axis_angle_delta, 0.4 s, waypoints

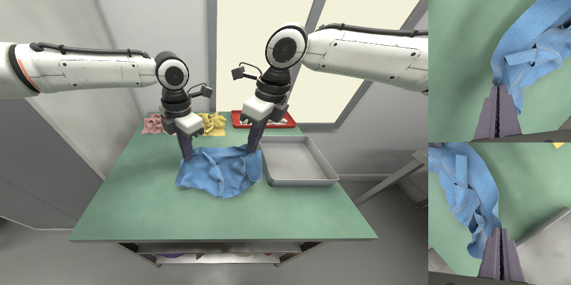R 462 -114 152, 5 4 -100, 71 -71 0, 2. L 465 87 107, 1 0 -100, -71 -70 -1, 2. Base. Head 0 43. Camera 153 0 456, 73 0 -68, 0 -100 0

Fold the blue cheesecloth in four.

right position: -3.2 0.5 5.8; rotation: -0.73 0.69 0.00 3.4; gripper: 0.0
left position: -2.9 2.2 7.0; rotation: 0.54 0.81 0.23 0.3; gripper: 0.5
base: 0.0 0.0 0.0
